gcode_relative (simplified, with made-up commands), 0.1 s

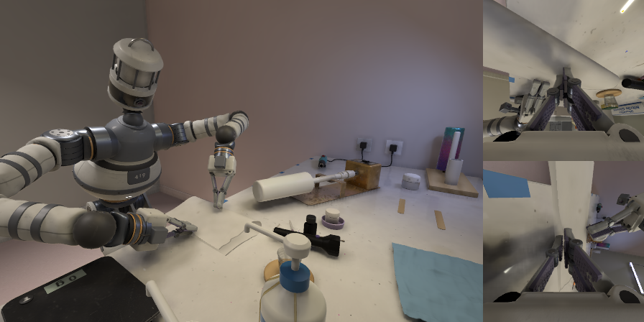R 472 -89 18, 2 91 -41, 5 41 91, 1. L 483 22 57, 29 -50 -81, 86 50 0, 0. Camera 915 -441 337, -58 78 -23, 80 60 1

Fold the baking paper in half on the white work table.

T1 G91 G1 X0.0 Y0.0 Z0.0 A0.0 B0.0 C0.0 S0.0
T2 G91 G1 X0.4 Y5.3 Z-6.6
